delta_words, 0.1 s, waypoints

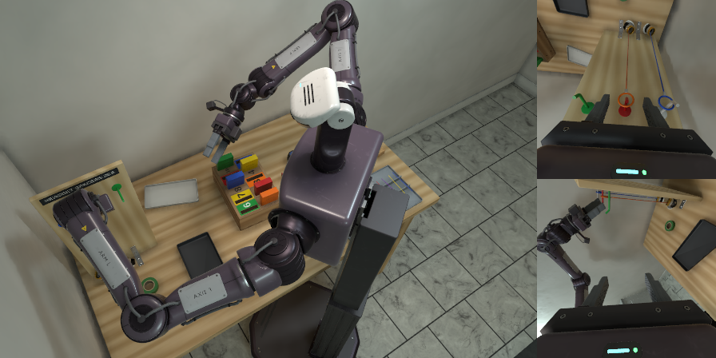R -158 975 797, -45 44 -78, 20 90 39, 66. L -484 1020 623, -29 84 46, -85 0 -53, 60. Base. Camera 1454, 1 81 59, 100 -1 0

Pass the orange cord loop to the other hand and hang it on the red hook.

R right 0 tipaway 0 L right 40 up 30 near 64 cw 1 open 1 B500500500
